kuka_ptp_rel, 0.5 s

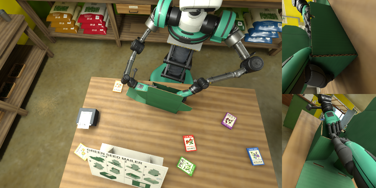R joints 46 28 -22 73 98 -84 -70, 546 -118 794, -7 47 -88, 11 88 46, 26, tips 50 106 74, 26 141 101, 4 153 102, -17 145 97, -40 122 86. L joints 70 57 -77 113 46 -31 -24, 570 107 810, 66 6 -75, -16 98 -7, 3, tips 12 -36 124, 21 -53 124, 4 -56 124, -12 -58 122, -27 -60 109. Torso joints 181. Base. Camera 975 15 1778, -36 -18 -91, -37 93 -4

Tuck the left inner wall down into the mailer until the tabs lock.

R: PTP_REL {A1 0.26, A2 -0.16, A3 -0.09, A4 -0.53, A5 -0.03, A6 -0.08, A7 -0.18}
R: GRIP(27.3)
R: SET_thumb({thumb_x 2.1, thumb_y -1.1, thumb_z 0.4})
L: PTP_REL {A1 -1.59, A2 -0.72, A3 -0.28, A4 -1.38, A5 -1.73, A6 1.36, A7 0.29}
L: GRIP(0.4)
L: SET_thumb({thumb_x -5.3, thumb_y 12.1, thumb_z 10.6})
L: SET_index({index_x 0.5, index_y -7.6, index_z 4.3})
L: SET_middle({middle_x 0.0, middle_y -3.4, middle_z 1.8})
L: SET_ring({ring_x -0.6, ring_y -1.0, ring_z -0.1})
L: SET_little({little_x 0.9, little_y -0.8, little_z 0.5})
